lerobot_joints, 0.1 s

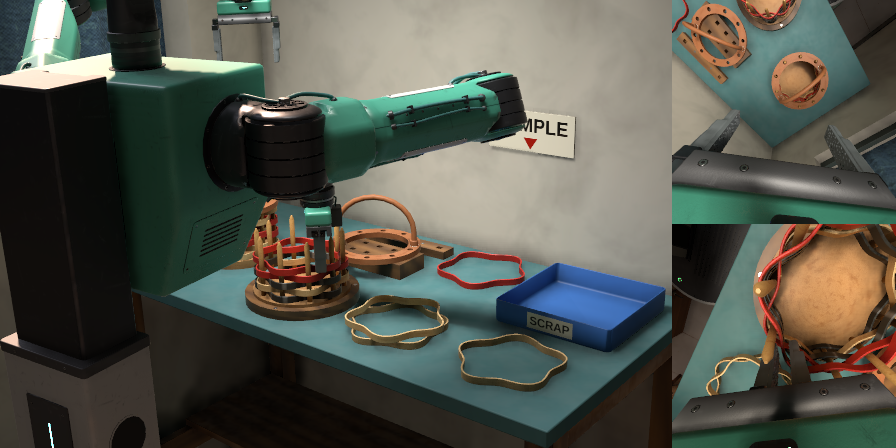R joints 90 19 -110 113 -98 72 -33, 450 -16 97, 0 -1 -100, 79 61 0, 14. L joints 122 41 -108 80 113 -98 72, 648 296 444, 0 0 -100, -57 82 0, 110. Torso joints 676. Base. Camera -890 -1016 746, 77 55 -32, 57 -82 -4
{"right_j1.pos": 90.0, "right_j2.pos": 19.4, "right_j3.pos": -110.4, "right_j4.pos": 112.6, "right_j5.pos": -98.4, "right_j6.pos": 71.7, "right_j7.pos": -32.9, "right_grip.pos": 13, "left_j1.pos": 121.9, "left_j2.pos": 41.4, "left_j3.pos": -107.7, "left_j4.pos": 80.5, "left_j5.pos": 112.5, "left_j6.pos": -97.7, "left_j7.pos": 71.5, "left_grip.pos": 100, "t1.pos": 676.0, "forward.pos": 0.0, "left.pos": 0.0, "turn_left.pos": 0.0}

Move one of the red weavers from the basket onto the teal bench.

{"right_j1.pos": 90.0, "right_j2.pos": 19.3, "right_j3.pos": -110.3, "right_j4.pos": 112.6, "right_j5.pos": -98.3, "right_j6.pos": 71.8, "right_j7.pos": -32.9, "right_grip.pos": 0, "left_j1.pos": 121.9, "left_j2.pos": 41.4, "left_j3.pos": -107.7, "left_j4.pos": 80.5, "left_j5.pos": 112.5, "left_j6.pos": -97.7, "left_j7.pos": 71.5, "left_grip.pos": 100, "t1.pos": 676.0, "forward.pos": 0.0, "left.pos": 0.1, "turn_left.pos": 0.0}
